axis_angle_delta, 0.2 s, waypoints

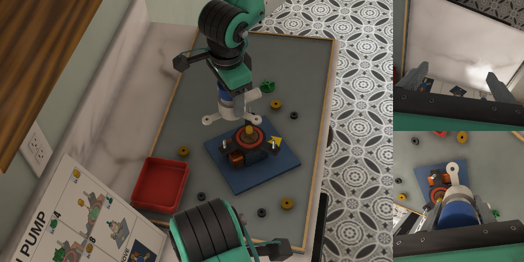R 587 -252 161, -1 0 -100, 53 -85 -1, 57. L 573 185 209, 0 0 -100, 0 100 0, 110. Base. Camera 495 464 980, 15 -60 -78, -99 -11 -10

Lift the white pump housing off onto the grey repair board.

right position: 4.2 -3.8 -0.7; rotation: 0.05 -1.00 -0.04 0.5; gripper: 4.8
left position: 0.1 -0.1 0.0
base: 0.0 0.0 0.0
